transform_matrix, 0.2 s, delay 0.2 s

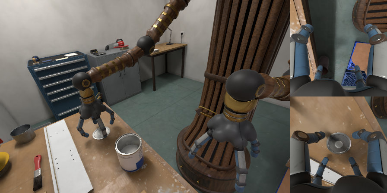R 801 -280 41, -1 0 -100, 0 100 0, 121, tips 0 -70 179, 70 0 179, 0 70 179, -70 0 179. L 515 238 85, -1 0 -100, -65 -76 1, 195, tips 0 110 179, 110 0 179, 0 -110 179, -110 0 179. Camera 900 334 537, -49 -71 -50, -79 61 -9
right matrix: -1.000 0.000 -0.006 0.801 0.000 1.000 0.002 -0.280 0.006 0.002 -1.000 0.041; gripper: 0.121; thumb: 0.000 -0.070 0.179; index: 0.070 0.000 0.179; middle: 0.000 0.070 0.179; ring: -0.070 0.000 0.179
left matrix: 0.761 -0.649 -0.011 0.515 -0.649 -0.761 0.003 0.238 -0.010 0.005 -1.000 0.085; gripper: 0.195; thumb: 0.000 0.110 0.179; index: 0.110 0.000 0.179; middle: 0.000 -0.110 0.179; ring: -0.110 0.000 0.179

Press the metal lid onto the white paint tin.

right matrix: -1.000 0.001 0.002 0.800 0.001 1.000 -0.002 -0.281 -0.002 -0.002 -1.000 0.015; gripper: 0.111; thumb: 0.000 -0.066 0.179; index: 0.066 0.000 0.179; middle: 0.000 0.066 0.179; ring: -0.066 0.000 0.179
left matrix: 0.761 -0.649 -0.011 0.515 -0.649 -0.761 0.002 0.239 -0.010 0.006 -1.000 0.084
